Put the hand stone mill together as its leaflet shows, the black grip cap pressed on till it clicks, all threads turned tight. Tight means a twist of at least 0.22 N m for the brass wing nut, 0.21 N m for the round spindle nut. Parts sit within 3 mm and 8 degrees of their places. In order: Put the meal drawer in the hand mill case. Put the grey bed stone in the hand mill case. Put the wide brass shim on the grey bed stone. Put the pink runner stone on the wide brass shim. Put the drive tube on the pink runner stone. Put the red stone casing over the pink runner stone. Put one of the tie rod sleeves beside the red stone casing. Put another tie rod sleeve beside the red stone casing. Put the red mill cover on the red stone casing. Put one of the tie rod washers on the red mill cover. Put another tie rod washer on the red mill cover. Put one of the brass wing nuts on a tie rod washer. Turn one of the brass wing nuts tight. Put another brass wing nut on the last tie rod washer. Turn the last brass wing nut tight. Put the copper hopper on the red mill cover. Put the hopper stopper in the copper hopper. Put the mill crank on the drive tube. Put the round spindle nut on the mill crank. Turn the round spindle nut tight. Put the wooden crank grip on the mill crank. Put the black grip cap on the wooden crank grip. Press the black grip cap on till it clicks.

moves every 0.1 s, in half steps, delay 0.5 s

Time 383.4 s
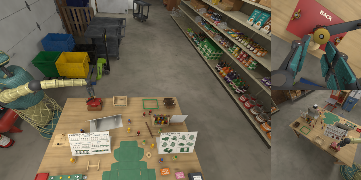C549 R372818501500600499404500471034e271723446

R473498586
R483498533
R493500494
R499500481
R505498472
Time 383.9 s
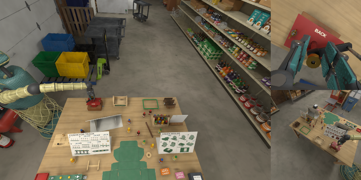C549 R376818490499600500404499471036e272726440

R509500465
R513500474
R516500494
R506500524
R493500542
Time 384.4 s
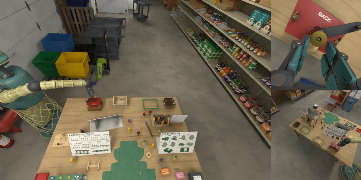C549 R372818499500600500404500471035e271723445

R487500534
R485500509
R495500478
R508498463
R513498473
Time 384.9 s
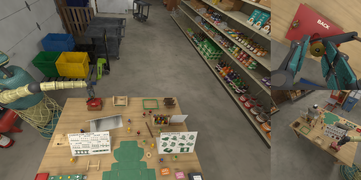C549 R374818495499600500404499471036e272725444

R516498496
R506500524
R493500542
R487500534
R485500509
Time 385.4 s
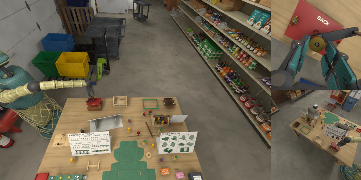C549 R373818496500600500404500471035e271724443

R495500480
R508498461
R515498473
R516498496
R505500526e507514514
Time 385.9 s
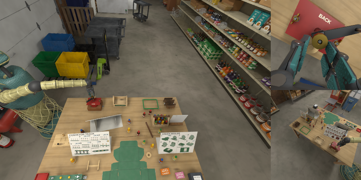C549 R373818499500600499404499471034e272724446

R493500542
R487500532
R487498509
R495498480
R506498462
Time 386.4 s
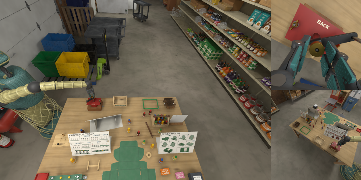C549 R374818494500600500404499471036e272725444

R514500471
R517500490
R512500503
hold
hold
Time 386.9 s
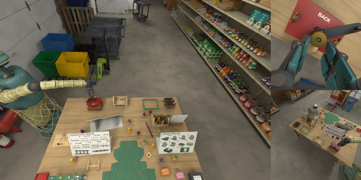C549 R372818498500600500404500471035e271724444

R500498523
R494500540
R487498534
R485498510
R495500480
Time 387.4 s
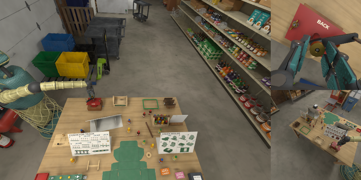C549 R374818494499600500404499471036e272726443

R508500461
R516500471
R516500496
R505500526
R493500542
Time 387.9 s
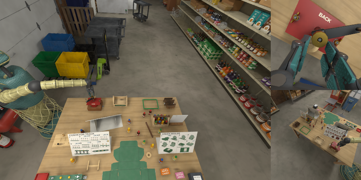C549 R372818499500600499404500471034e271723445

R486498536
R484498512
R495498480
R508498461
R516500471
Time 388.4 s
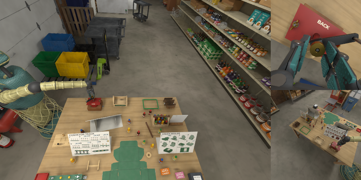C549 R374818495499600499404499471036e272725444

R516500496
R505500526e509514515
R493500542
R487500534
R485498510
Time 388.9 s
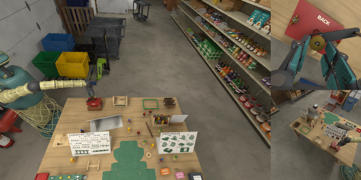C549 R373818496500600500404500471034e271723443

R494498482
R508498463
R514500469
R517500492
R506500522
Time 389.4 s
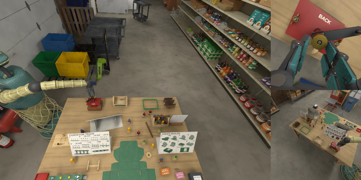C549 R373818499500600499404500471034e272725445

R493500542
R487498534
R484498512
R494500484
R505500464
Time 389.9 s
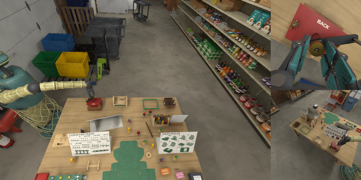C549 R374818494500600500404500471035e272725442

R513500473
R516500494
R507500520
R495498534
R488498530
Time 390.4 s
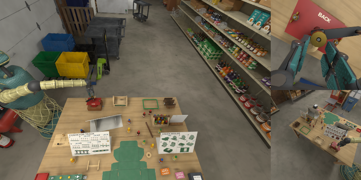C549 R372818498500600499404500471035e271723444

R484500514
R493500486
R507498467
R513498473
R516500496
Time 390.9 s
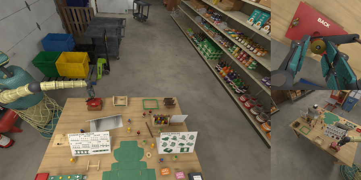C549 R373818498500600499404500471035e272724445

R507500520
R497500536
R495500528
R496500507
R503500480
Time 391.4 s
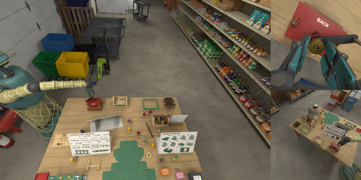C549 R374818495500600500404500471034e272724443

R509500465
R507500473
R503500490
hold
hold
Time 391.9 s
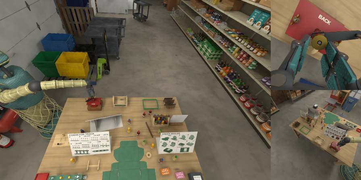C549 R373818498500600499404499471035e272724445

hold
hold
R498500501500500500483
R497500503500506500500e501502496
R498500501500542500500e500496508
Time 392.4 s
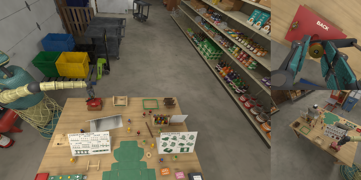C549 R374818494500600500404500471034e272724442

R500500500500580500500
R500500500498600499500
R500500500498604499500
R500500500498604499500
R501500498500604500500
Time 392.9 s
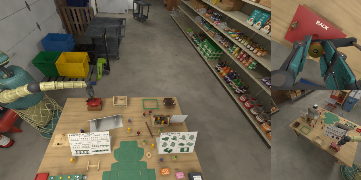C549 R374818493500600500404500473029e272724442

R501498498498604499500e491486535
R501498498498604499500
R501498498498604499500
R502498501498598499500
R504498499498562499500
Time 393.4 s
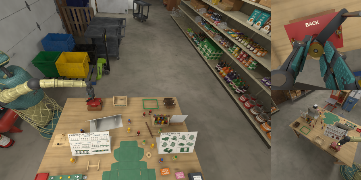C549 R374818494500600500422500563030e269719453

R501498498498524499500
hold
hold
R501498498498498499511
hold
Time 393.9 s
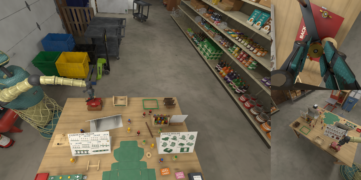C549 R374819494499600501495499600029e267717460

hold
R500500500500500500500
R499498502
R499488502
R494476498500492500500
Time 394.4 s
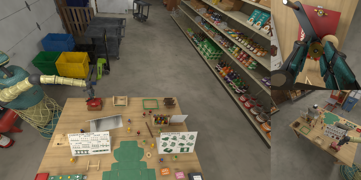C549 R374818494500600500506500600032e267717462

R477480484500460500500
R460492471500426500500
R450498464502410501500
R453502465502414501500e484470421
R471520478502446501500
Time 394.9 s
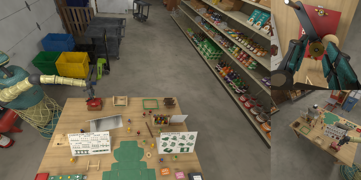C549 R374817494500600500505500600040e266715462

R489542495
R499548502499498502500
R501540502
R500524500500500500500
R499512498500500500469
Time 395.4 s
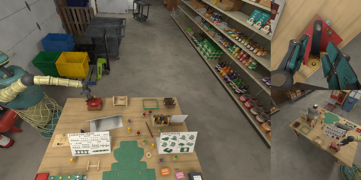C549 R364815486500600500447500585040e262707448

hold
R499502502
hold
R499500502501504498500
R496500509501518498500
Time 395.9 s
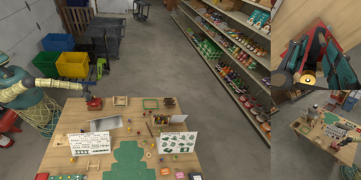C549 R363825486500600500440500580040e265711446

R492500514500534500500
R491500520500544500500
R490500522500548500500
R492500523500548500500
R494500521502546501500
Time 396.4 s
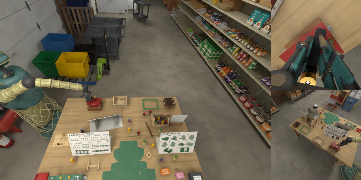C549 R363826486500600500441500581022e265711447

R497500518502538501500
R498500516500530500500
R499500510500520500500
hold
hold
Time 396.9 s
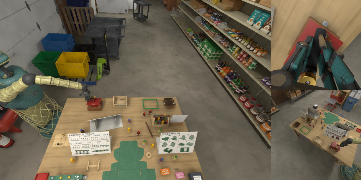C549 R361826490500600499471501596022e263709455

R500500506502514501500
R501500511502522501500
R500500515500526500500e502504501
R500500515500526500500e504506491
R501500511502518501500e504504493
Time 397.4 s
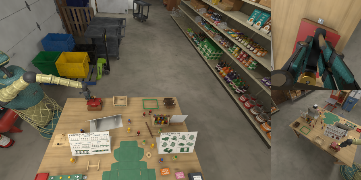C549 R360826492500600500489500599022e262708459

R500500506502510501500e503502497
hold
R501500504
hold
R502500501502500501500
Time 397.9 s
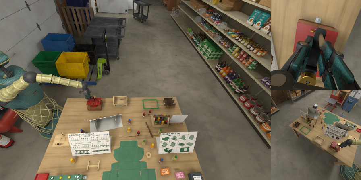C549 R360826494500600499503501600022e262709459

R501500498502492501500
R500500494500484500500
R501500490500480500500
R502500492500484500500
hold
hold
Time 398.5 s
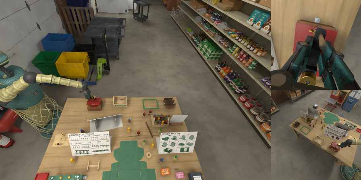C549 R360826494500600500503500600022e263709458

R501500498500496500513
hold
hold
hold
hold
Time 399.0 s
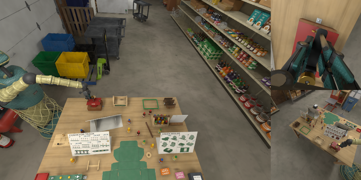C549 R360826493500600500494500600022e263709456

hold
hold
hold
hold
R499500502
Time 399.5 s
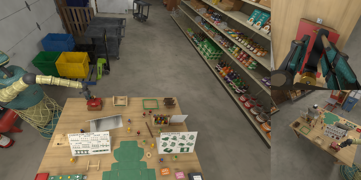C549 R360826493500600500492500600035e263709455

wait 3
R499474502
R499446502
R499420498
R494410492
R485412471500494500500
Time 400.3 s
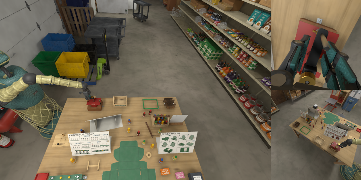C549 R360826493500600500492500600035e263709455

R473424447500488500500
R456442418500484500500
R443460396499480502504e449448410
R438478384499476502500
R436492382499474502500
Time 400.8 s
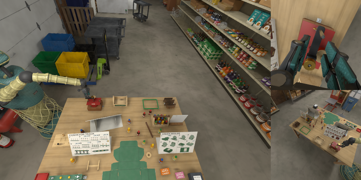C549 R360811492500600500492500600035e258702455

R437500380499474502500
R436500382499476502500
R436504382499476502500
R436508382500474500500e444490398
R436516382499474502500e444496398
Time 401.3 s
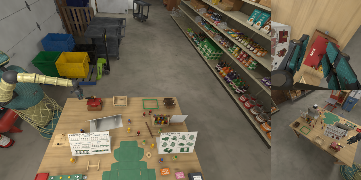C549 R348797470501600500476500597039e245688435

R436522382499476502500e446502405
R438532384498476501500e449508410
R438542389498476501500
R441556393499478502500
R446568399500480500500
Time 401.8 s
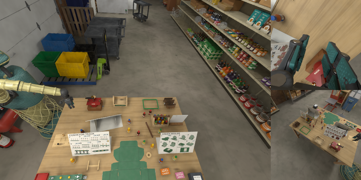C549 R331798438501600501454500589039e230681409

R452582409500482500500
R455596420498482501500e494544438
R462612434498486501500
R472622449498490499500
R480624466500492500500
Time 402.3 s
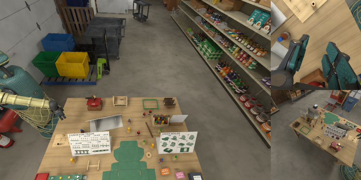C549 R313810404500600501434500575039e215686380

R487618480e550556484
R494592490498498499500e545546493
R497562497e535530501
R498528501e518512503
R499508502e506502502
